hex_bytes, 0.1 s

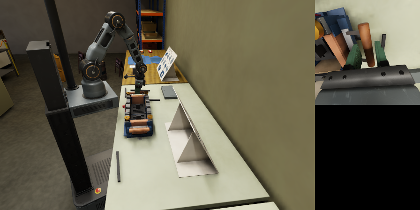R -146 566 1162, -19 98 -2, -12 -1 99, 34. Base. Camera 682, 1 51 86, 100 -2 0

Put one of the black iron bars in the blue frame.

82B8277A97F87DF856A37800800800
